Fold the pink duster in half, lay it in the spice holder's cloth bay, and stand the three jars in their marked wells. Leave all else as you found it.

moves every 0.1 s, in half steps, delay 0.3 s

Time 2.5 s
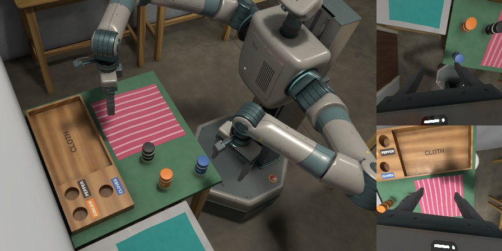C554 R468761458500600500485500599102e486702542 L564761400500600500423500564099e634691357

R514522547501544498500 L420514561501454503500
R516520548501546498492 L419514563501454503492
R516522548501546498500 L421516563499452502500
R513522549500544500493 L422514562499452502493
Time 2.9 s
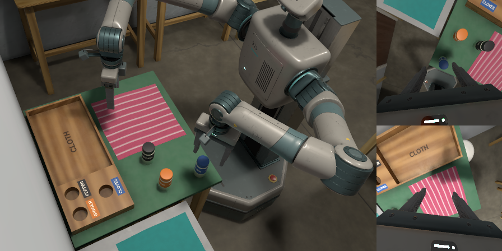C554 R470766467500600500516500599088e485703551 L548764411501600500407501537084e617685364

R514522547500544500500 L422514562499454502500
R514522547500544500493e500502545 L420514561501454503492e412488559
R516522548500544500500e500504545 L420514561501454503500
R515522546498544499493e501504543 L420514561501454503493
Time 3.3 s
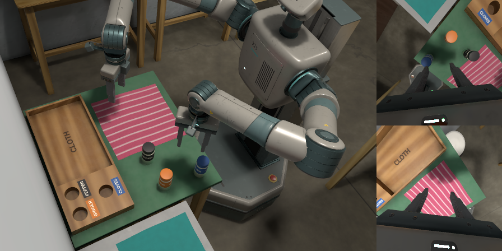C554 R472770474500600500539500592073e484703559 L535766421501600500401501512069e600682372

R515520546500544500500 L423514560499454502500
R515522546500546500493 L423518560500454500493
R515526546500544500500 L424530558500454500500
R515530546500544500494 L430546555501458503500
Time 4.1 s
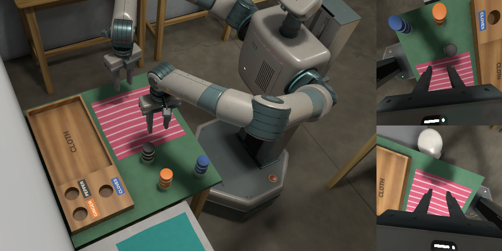C554 R477780491499600500583501556046e485706576 L507777442501600500410501456047e572683394

R504538502e496516496 L503544499
R503516499 L503518499499500502500
hold
hold
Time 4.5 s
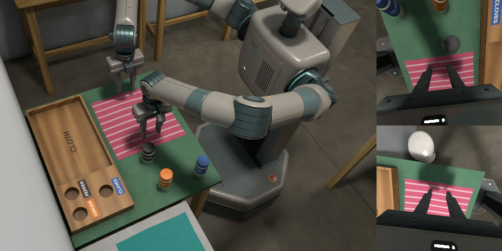C554 R478790494500600500588500547046e484711578 L505790443501600500412501453047e567690395

hold
hold
hold
L504498497
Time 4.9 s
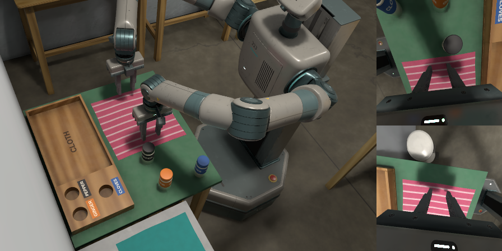C554 R478792494500600500588500547046e484710578 L505792443500600500412500453047e567690396

R505496498 L505496498
hold
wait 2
R503514499 L504516497
R504532497499500502500 L504534497
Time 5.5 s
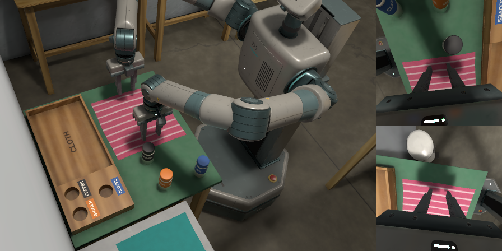C554 R478791494500600500588500547046e484710578 L505791443500600500412500453047e567690395

R504546496 L504548497
R503546495 L504546497500498500500
R502536496 L503538499
R503526499 L504526500e490516502
R503512499 L503514499e496508500
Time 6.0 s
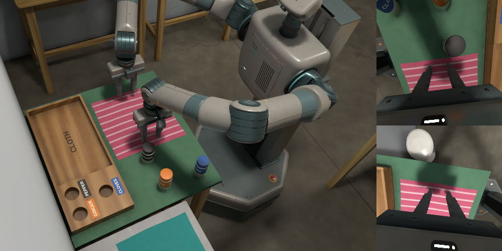C554 R478798494500600500588500547046e483714577 L505798442500600500412500453047e566694395

Le496506500
L503504499502500501497
hold
hold
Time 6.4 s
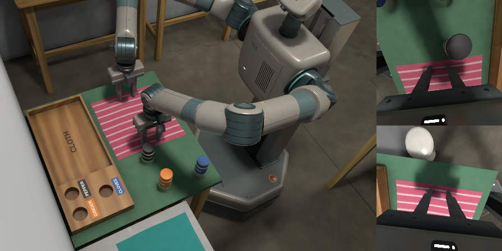C554 R478801493500600500588501547045e483715576 L505801442500600500412500452047e565695395

hold
hold
R503504499500500500493 L503504499500500500493
hold
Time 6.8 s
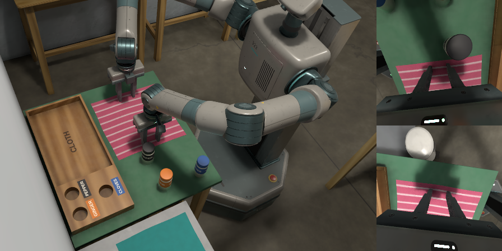C554 R478801493500600500588500547046e483715576 L506801442500600500412500452045e565695395

hold
hold
R502504501500500500492 L503504499500500500492
hold
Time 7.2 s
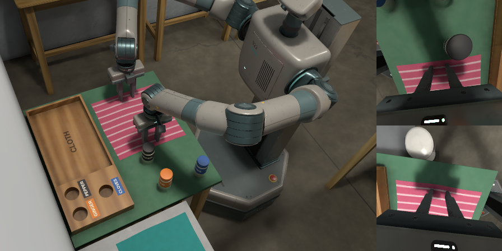C554 R478801493500600500588500547039e483715576 L506801442500600500412500452039e565695395

hold
hold
R502504501500500500490 L503504499500502500490
hold
hold
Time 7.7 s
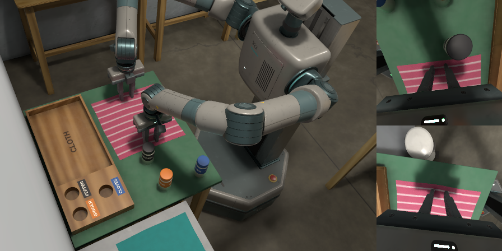C554 R478801493500600500588500547023e483715576 L506801442500600500412500452023e565695395

hold
R502504501500500500490 L501504498500500500490
hold
hold
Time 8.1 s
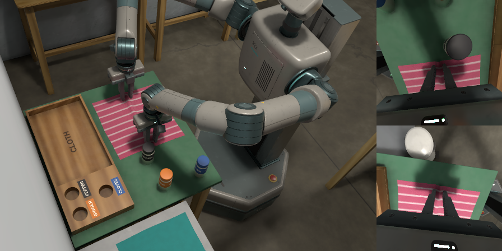C554 R478801493500600500588500547023e483715576 L506801442500600500412500453022e565695395

hold
R502504501500500500493 L502504501500500500493
R501504503500500500493 L501504503500500500493
R500504504500500500495 L502504505500500500495
hold
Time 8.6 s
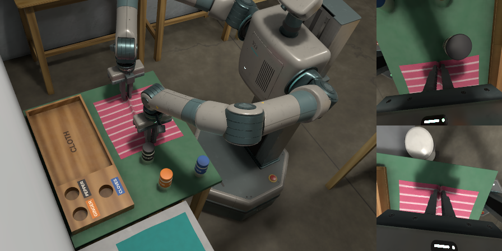C554 R478801493500600500588500547004e483715576 L505801442500600500412500453003e565695395

hold
hold
hold
R498486504 L501488503
R496466503 L499468502
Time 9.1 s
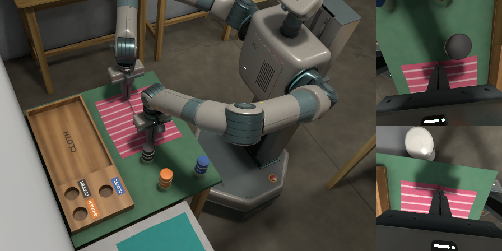C554 R478801493500600500588500547002e483715577 L505801442500600499412500453002e565695395

R494432499 L495434497e514470503
R496404496 L494404495
R496386496e513442496 L494386495
R494380495 L494380495
R492380494 L494382495
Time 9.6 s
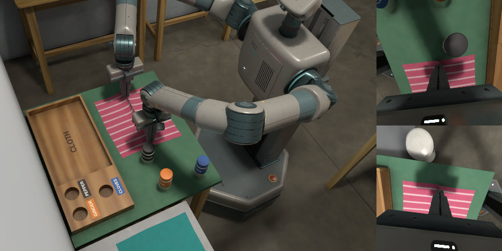C554 R477794494500600499588500547002e484711578 L504795443500600500412500453002e567690396

R494388495 L492388494
R496408496 L494408495e514468512
R497432496 L497432496e508476511
R499460497 L501460498e503486508
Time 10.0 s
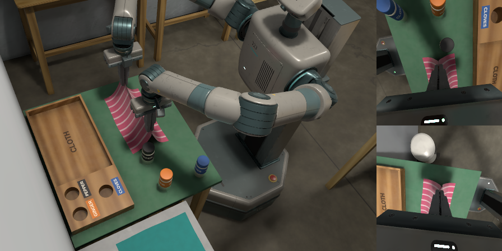C554 R476774493500600500588500547002e487701577 L503774442500600500412500453002e572682396

Le498498504
hold
hold
hold
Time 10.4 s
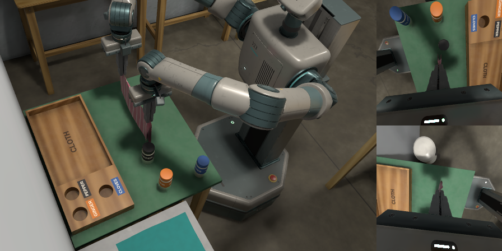C554 R475763492500600500588500547002e488697576 L502763441500600500412500453002e573678398

L503498499
hold
hold
hold
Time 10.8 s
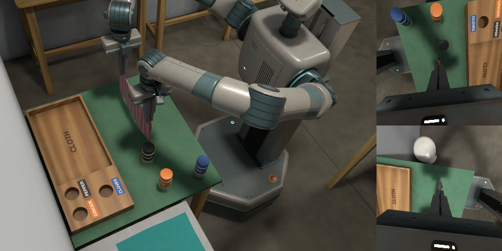C554 R475763492500600500588500547002e488697576 L502763441500600500412500453002e573678398

hold
hold
hold
hold
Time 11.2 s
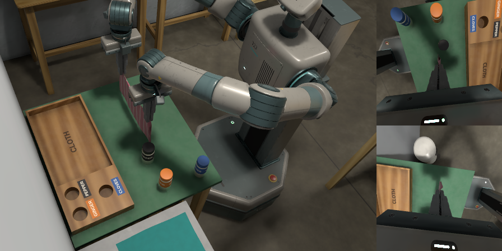C554 R475763492500600500588500547002e488697576 L502763441500600500412500453002e573678398

hold
R485494490498500504500 L485494490499500502500
R465488480496500507500 L466488479497500505500
R436480463494500513500 L436482463494498513500
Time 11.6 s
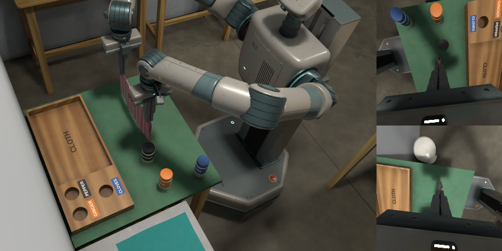C554 R475763492500600500588500547002e488697576 L502763441500600500412500453002e573678398

R412476452492500516500e496494455 L413478450492498516500e476512521
R395474441490500520500 L397474442490500520500e470514528
R386474436488498523500 L388474437489500521500
R382480436490498524500 L385480436487500522500
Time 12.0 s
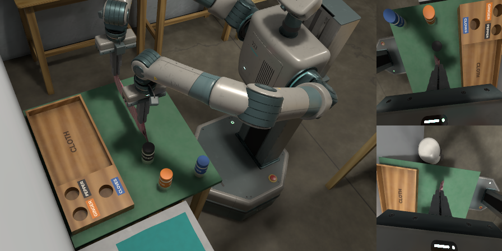C554 R463760486494600496588507547002e487697572 L490760435494600497412493452002e571680399

R380488436489500526500 L383488435486500524500
R380496436488500523500 L381498434486500524500e451544536
R380500436487500525500 L381502434487500525500e449550539
R380502436487500525500 L381504434488500523500e444560546
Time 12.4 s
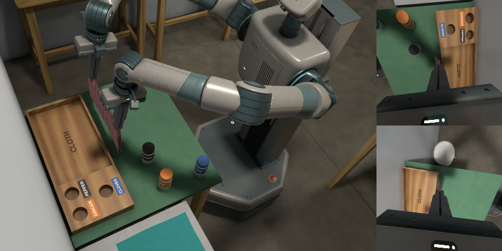C554 R445757476483598491586520547002e486698562 L472757425483598491414481453002e565684404

R382502436487500525500 L383502435488500523500e440570553
R389504440488500523500 L392504439487500522500
R398504444489500521500 L398506444487500521500
R412514452490500520500 L414514453487500521500
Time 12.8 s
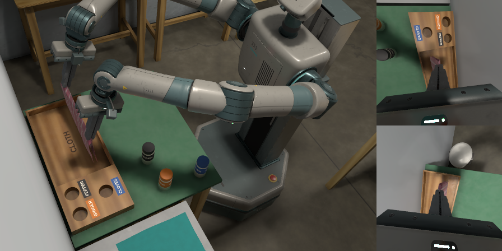C554 R424758464470594484583534545002e485701550 L451758413471594485417467455002e555693412

R429526462490500520500 L432528461490500520500
R451542473491500518500 L454542472491500518500
R474550485494500517500 L475552483492500516500
R498554499494500513500 L501554498494500513500
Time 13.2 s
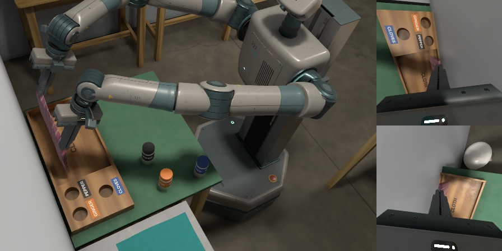C554 R406761455459589477578546542002e485707538 L433762404460589478422454458002e547706421

R525556513496500509500 L526554511496500509500e525480450
R545556522e489512553 L549554522
R557556529500500500500 L560556528500500500500
R561556530502500496500 L565560530502500496500e520498456
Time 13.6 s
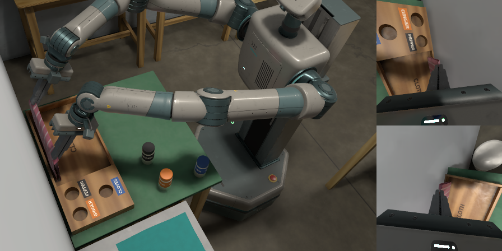C554 R406771455453584475574553540002e483712543 L433772404454585475425447460002e549707415

R563560531504500493500 L563560531505500494500e516512459
R561562530505500489500 L563562531507500490500
R559558530506500487500 L561558530506500487500
R557554529508500484500 L559554530508500484500
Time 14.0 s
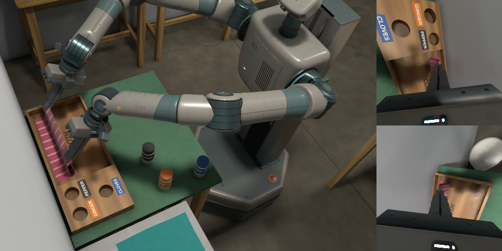C554 R414780459454585475575553541002e482713553 L442781408454585475425448459002e554702407

R555550530509500482500 L555550528509500482500
R550548525511500483500 L550546525509500482500
R546544523511500483500 L546544521509500482500
R536534518509500487500 L536534518507500486500
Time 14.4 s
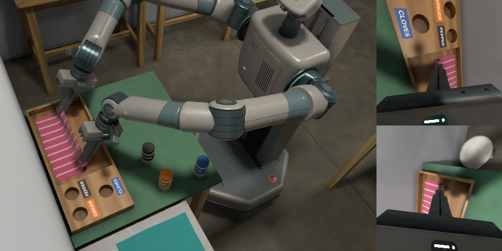C554 R424790465461590479579544543002e481716557 L452791414462590479421457457002e556704403

R521518511504500491500
L511504505502500496500
hold
hold
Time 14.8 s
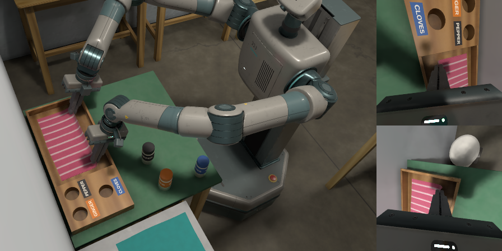C554 R430797468469594483582535545002e481718558 L458798417470594483417466455002e555707402

hold
R503496499500500500518 L503498499500500500518
hold
L503498499
hold
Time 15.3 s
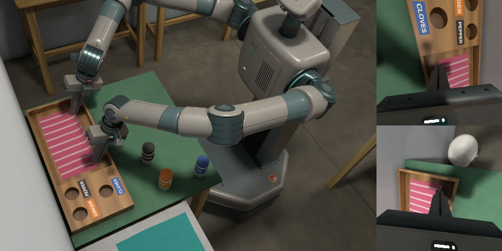C554 R430797468470594483582534545020e481718558 L458798417470594484417466455018e555707402

R506488501 L506488501e497496505
R512472504 L512470504e506482501
R518446509 L521440508e514462498
R527418513 L531410513e522446496
R538402521501500498503 L542396519498504499505e530434495
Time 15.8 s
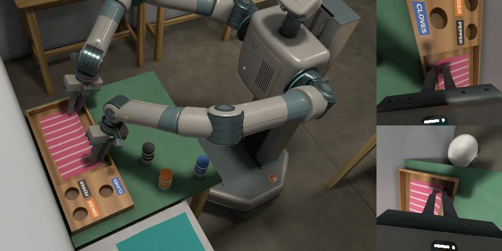C554 R431796468470594483583534545020e481717558 L458796417470594484417466455020e556705402

R548394529 L555396519494514495500e535432493
R558404545505500494509 L565414517489524490510e536440491
R570422562507500490500 L569442514486532488500e531454491
R580444578510500485510 L565468508482536487506e524468492
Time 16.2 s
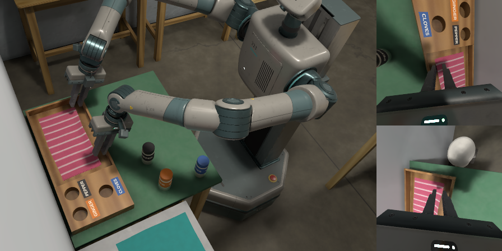C554 R436781472470594483583534545023e483708564 L465780420470594483416466458025e561693401

R586462588509500482500 L563486505481538484500e520478492
R588474593510500480509 L561494504481540484507e514482494
R590478597511500479500 L561498504481540484500
R590478597513500479510e521488566 L559500503480540486506
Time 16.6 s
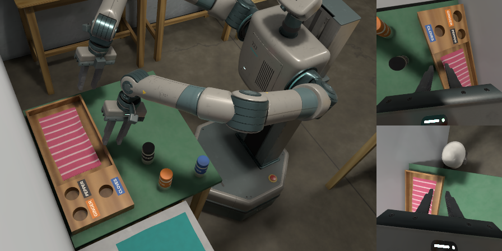C554 R447770482475596487584528546040e486702575 L475773422473594480408469477037e567685399

R591478595513500479500e521490564 L559500503480540486500
R588480593513500479508e522492563 L559500503481538484506
R583480589510500480500 L557498502481538484500
R571484576509500482503 L557500502481538484507
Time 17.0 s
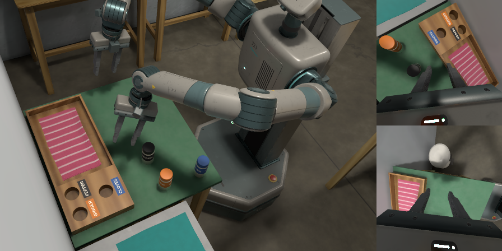C554 R464766501488599493587514547059e490699589 L486773423476594474403477507050e571681398

R555486556507500486500 L557500502480540486500
R537492534 L557498502482538487505
L553498502484536487500
R509498504 L544500502486528488500
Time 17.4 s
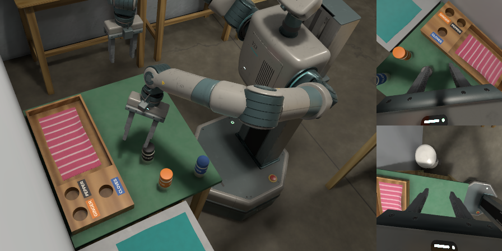C554 R476763515498600498588503548070e494699599 L496773424478592469406489532063e574678397

L530498502489520490500e504490506
L520498501494512495500e502492505
hold
L507498499500502500503
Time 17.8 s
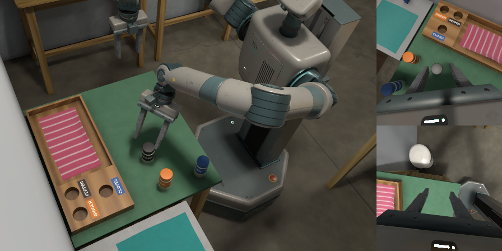C554 R478762517499600499588501548070e494700601 L503773424478591464413498550068e576675397

hold
L503500499500500500500
hold
hold
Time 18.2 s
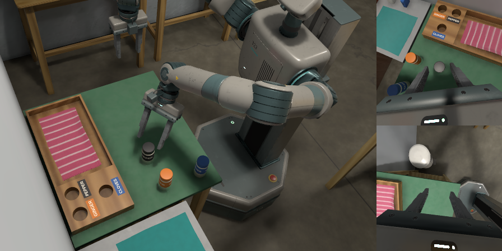C554 R478763517500600499588501548070e494700601 L504773424478591464415500552071e577674397

L503498499
hold
hold
L500512496500500500496
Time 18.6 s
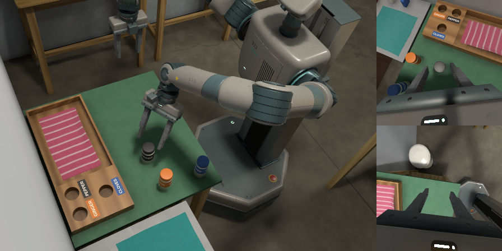C554 R478763517500600499588501548070e494700601 L504773424478591464415500552071e577675397

L496528489500500500492
L494546486
L493554483500500500497
L494554486
L496550489
L497544492e483526498
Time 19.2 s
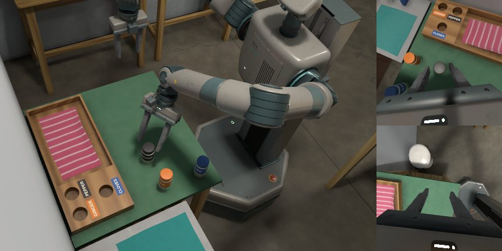C554 R478763517500600499588501548070e494700601 L503780422479591464414500552060e574679396

L499538493
L500524496
L502510496500500500497
L503502499500500500497
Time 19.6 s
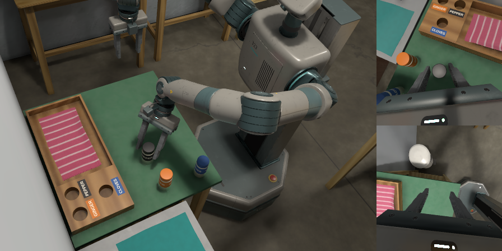C554 R478763517500600499588501548070e494700601 L502788421479591464414500552060e571684395

L503498499500500500460
L503498499500500500460
L503498499500500500490
L503498499500500500490
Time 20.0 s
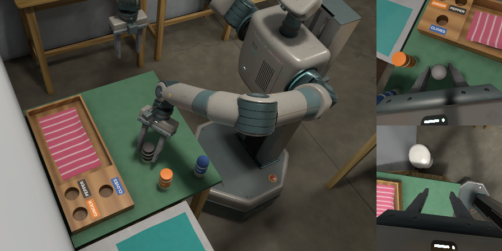C554 R478763517500600499588501548070e494700601 L502790420479591464415501552042e571684395

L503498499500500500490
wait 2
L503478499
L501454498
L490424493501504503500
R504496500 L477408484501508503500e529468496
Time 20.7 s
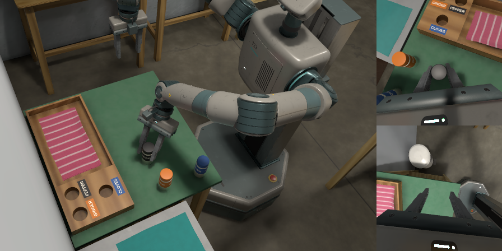C554 R478763517500600499588501548070e494700601 L502788420479591464415501552043e571684395

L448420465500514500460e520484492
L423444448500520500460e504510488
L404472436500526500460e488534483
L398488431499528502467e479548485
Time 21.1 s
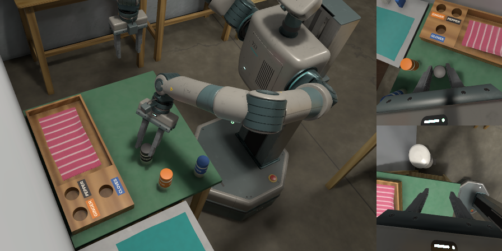C554 R479762517499600499588501548070e494700601 L498775418477591465417500555044e576679394

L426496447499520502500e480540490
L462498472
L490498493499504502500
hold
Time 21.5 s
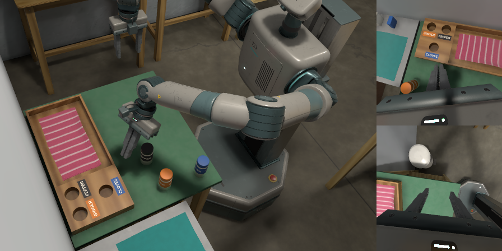C554 R478763517500600499588501548070e494700601 L481772407473591469426500567000e573685392

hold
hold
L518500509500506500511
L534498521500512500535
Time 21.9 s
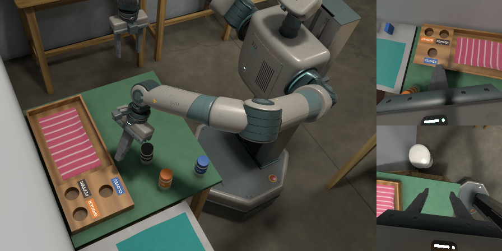C554 R479762517499600499588501548070e494700601 L480772406472591469427500568000e573686392

L560498541500522500500
L580498556500528500524e545476473
L595502565500534500500e550474471
L597500566500534500511e549474473
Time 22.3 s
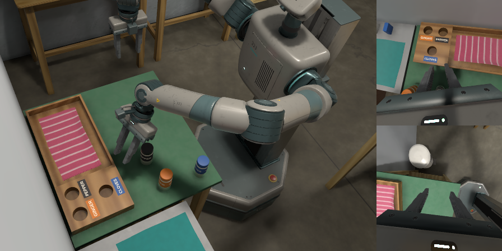C554 R478762517500600499588501548070e494700601 L486772410469591472433500574049e576684390

L581502556502530501500e538484477
L560502541503522499500
L536502522501512498500
hold
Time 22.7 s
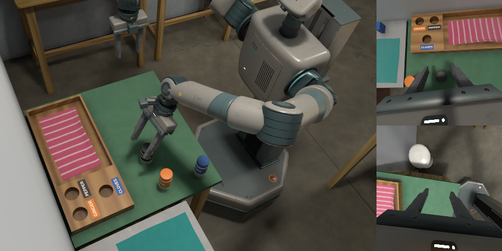C554 R479762517500600499588501548070e494700601 L500772421464590477447500585070e585679385

hold
hold
hold
L497512496500500500497
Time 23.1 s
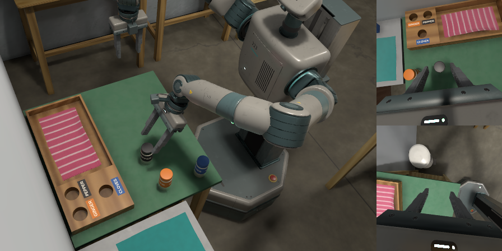C554 R478762517500600499588501548070e494700601 L504773423463591479452500588070e587678384

L492528494500500500493
L487546491
L485554490502500501497
L488554492
L492550494e479532498
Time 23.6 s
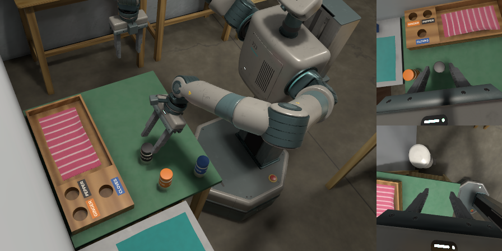C554 R479762517499600499588501548070e494700601 L503776423463591479452500588063e585681384

L494544495
L496538496
L497524496
L502510496499500502497
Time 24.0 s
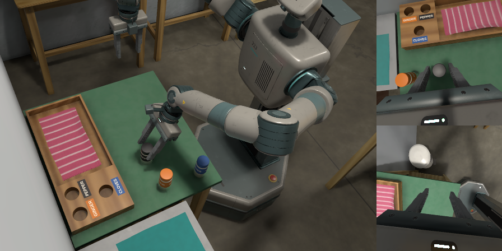C554 R478762517500600499588501548070e494700601 L500785421463591480452500588060e581687383

hold
hold
L503498499500500500460
L502498501500500500460
